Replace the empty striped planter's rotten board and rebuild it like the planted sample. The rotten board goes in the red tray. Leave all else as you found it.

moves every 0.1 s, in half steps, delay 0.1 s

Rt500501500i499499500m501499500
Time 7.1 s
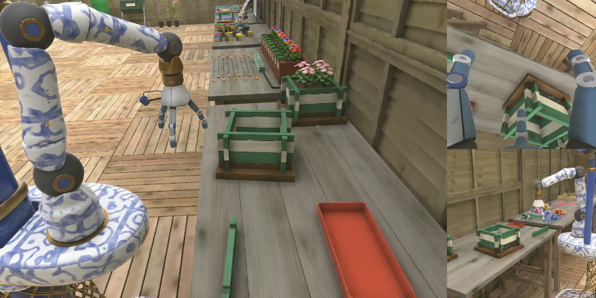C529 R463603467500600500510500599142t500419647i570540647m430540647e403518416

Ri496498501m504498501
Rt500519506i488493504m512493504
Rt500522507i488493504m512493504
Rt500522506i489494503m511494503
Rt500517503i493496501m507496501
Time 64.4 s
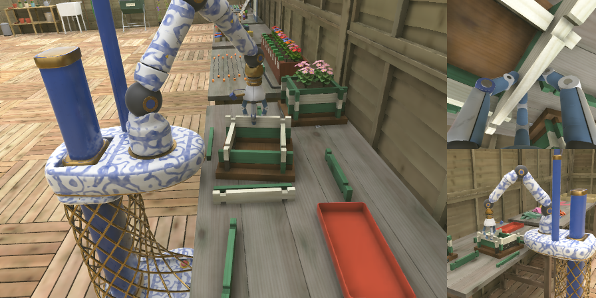C529 R525629541500600500514500599028t500487648i522515647m478515647e477512506

R500456500
R500448502500502500500
R500438514500510500500
R500434526500518500500
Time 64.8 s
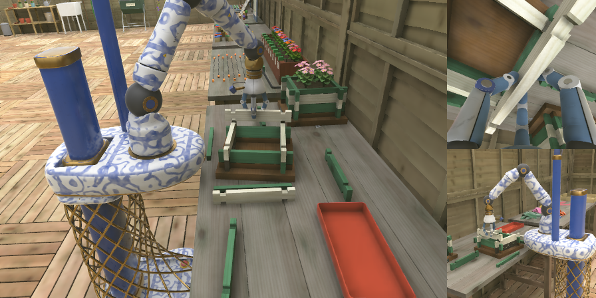C529 R526620541500600500515500599028t500487648i522515647m478515647e472508503

R501446542500528500500
R501468552500536500500
R501488558500540500500
R499502558500540500500
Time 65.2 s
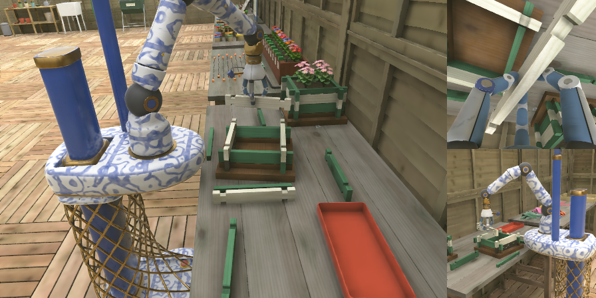C529 R525610550500600500536500593028t500487648i522515647m478515647e471509507

R499512558500540500500
R499520558500540500500
R499526560502540498500
R499528560502540498500
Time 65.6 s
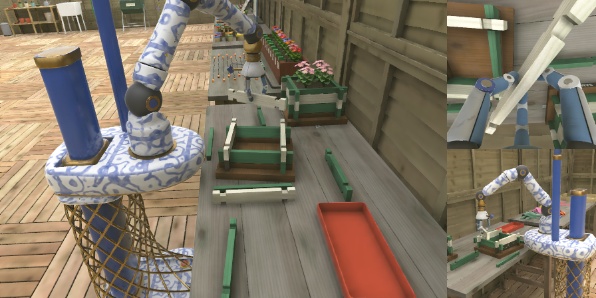C529 R525614564499600500564501576028t500487648i522515647m478515647e473514516

R499532558500540498500
R499536558500540500500
R499542558502542500500
R499546558502540498500
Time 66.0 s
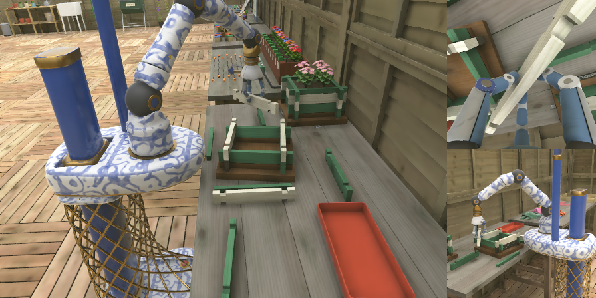C529 R525622577499600500584501554028t500487648i522515647m478515647e475522526

R499550558502540498500
R499552558500540500500
R499558558502540500500
R501564558502540498500
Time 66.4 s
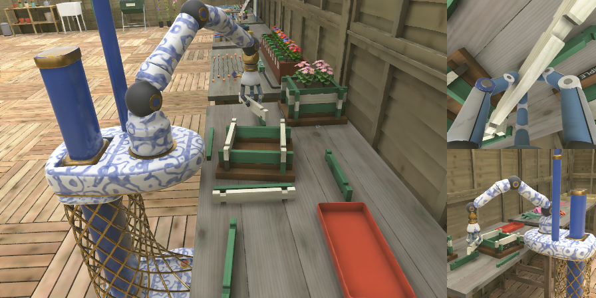C529 R525631588499600499595501531028t500487648i522515647m478515647e476534536

R499570554502538498500
R499574548500534498500
R499570534500524500500
R500558520502514500500
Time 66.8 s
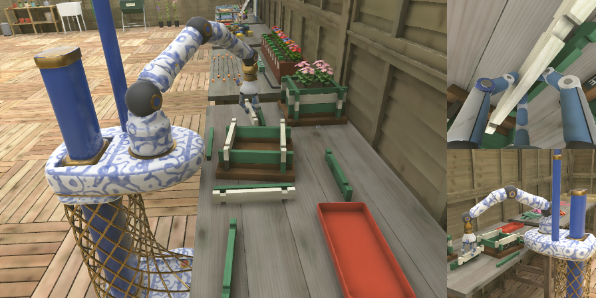C529 R525646598500600499600500505028t500487648i522515647m478515647e478549545

R500542508
R500528502
R500514498
hold
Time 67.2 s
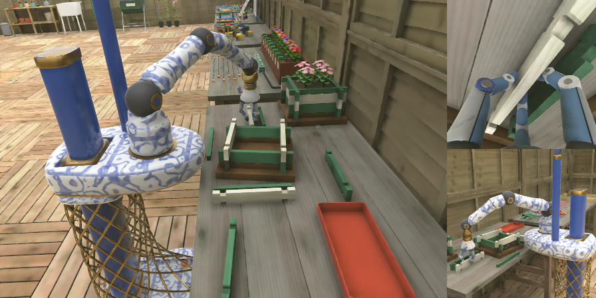C529 R525655600500600500600500501028t500487648i522515647m478515647e479553546

hold
hold
Rt500495499i506504500m494504500
Ri506503500m494503500
Rt500495499i506503500m494503500
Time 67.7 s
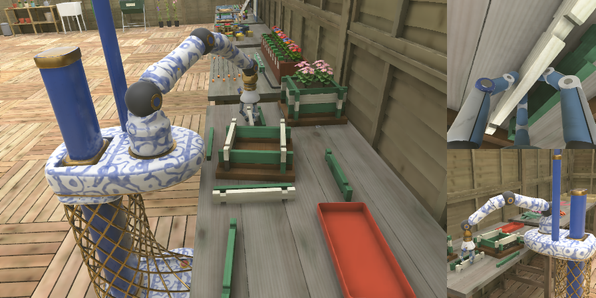C529 R525655600500600500600500501035t500484647i525517647m475517647e479553546

Rt500495498i507504500m493504500
R500500500t500495498i507503500m493503500
Rt500493500i507503500m493503500
Rt500491501i507503500m493503500
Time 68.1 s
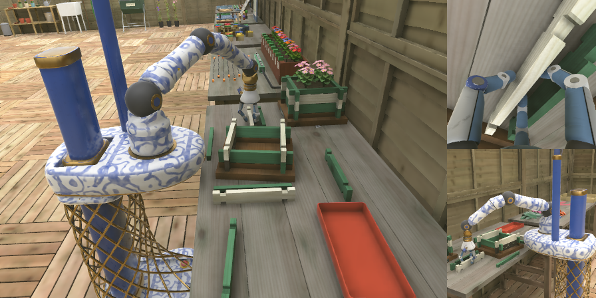C529 R525655600500600500600500501048t500479645i532520647m468520647e479553546

Ri506502499m494502499
hold
Rt500499500i502501500
hold
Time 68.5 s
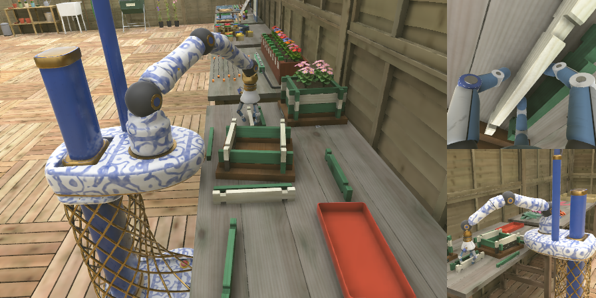C529 R525655600500600500600500501062t500471647i538522646m462522646e479553546

hold
R500480500
R498462498
R496452490
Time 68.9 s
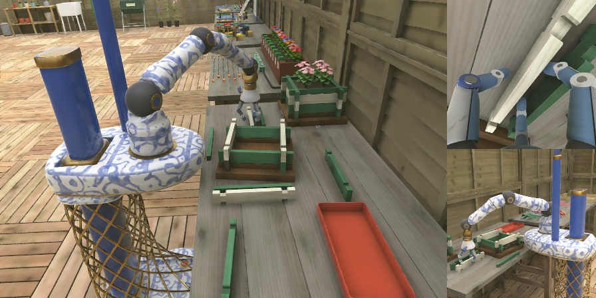C529 R525651600500600501600500501063t500472647i539523647m461522646e478550545

R494450476500502500500e482452486
R487446452498504500500
R479444428498504500500
R474446412500506500500
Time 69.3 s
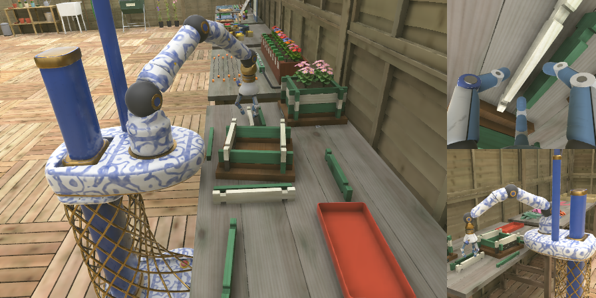C529 R522640591500600501600500499063t500472647i539523647m461522646e474537540

R472450401500506500500
R470456397498506502500
R468460395498506502500
R470462393498506500500
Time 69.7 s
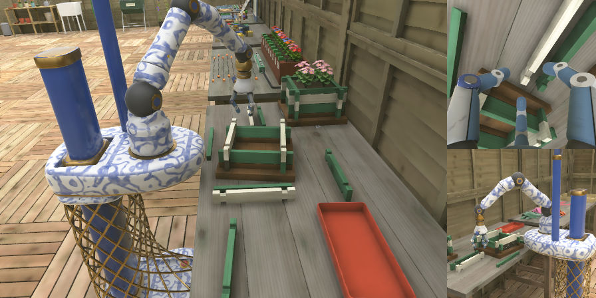C529 R516631570500600501600500495063t500472647i539523647m461522646e467519527

R470464393496506500500
R468468393496506502500
R468474393498506502500
R468478391498506502500
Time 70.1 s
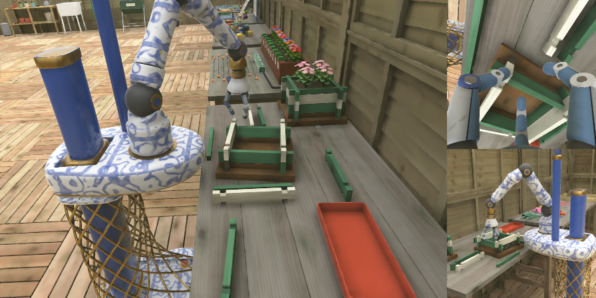C529 R509624545500600501600500490063t500472647i539523647m461522646e461507512

R470482391498508500500
R472492401498506500500
R476502414498504502500
R483514440498504502500
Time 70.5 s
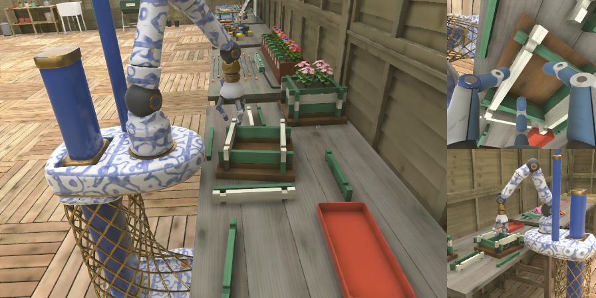C529 R504623528500600501599500487063t500472647i539523647m461522646e455501499

R491520464
R496516484
R498506496498500500500
hold
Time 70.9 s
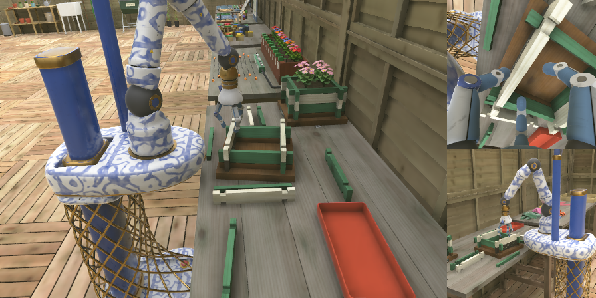C529 R502626523500600500599500486063t500472647i539523647m461522646e456501499

hold
R502512498
R500526498
R498536500
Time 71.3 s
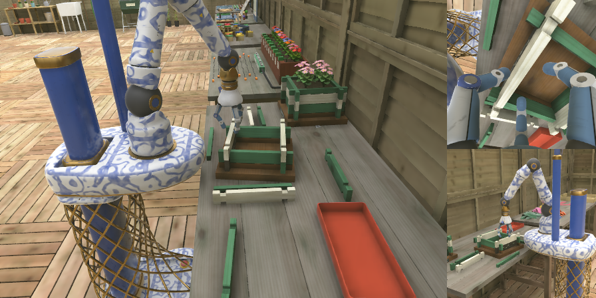C529 R502629523500600500599500486063t500472647i539523647m461522646e457502500

R498538500
R496534500
R494526500
hold
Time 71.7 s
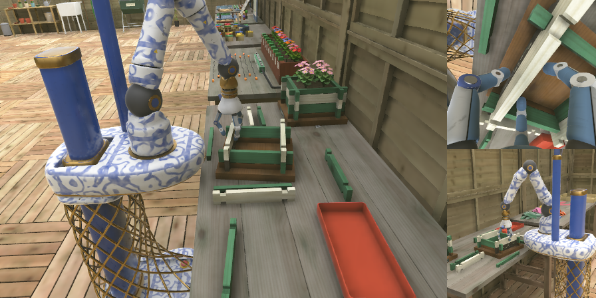C529 R501636523500600500599500486063t500472647i539523647m461522646e462504505

R498504500
R500500500
hold
Rt500507501i493495500m506496501
Rt500505502i494496500m505497501
Rt500505502i494496500m505497501
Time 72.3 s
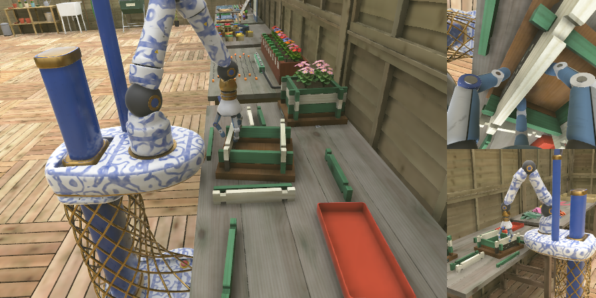C529 R501636523500600500599500486057t500475647i536521647m463521647e462505505

Rt500506501i494496500m506497500
Rt500508500i494496500m507497500
Rt500509499i494496500m507496500
Rt500509498i494497500m506496500
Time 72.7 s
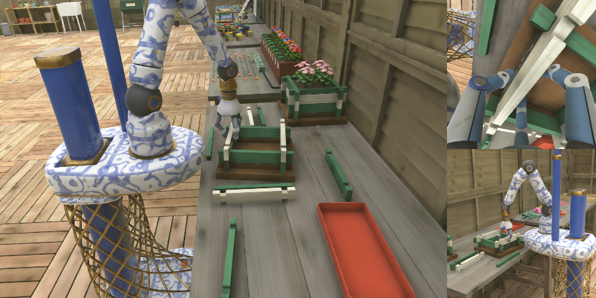C529 R501636523500600500599500486039t500484648i529517647m471517647e462505505

Ri494496499m506496499
Rt500508497i493496499m506495499
Rt500510496i494495499m506494499
Rt500513495i494493498m506492498
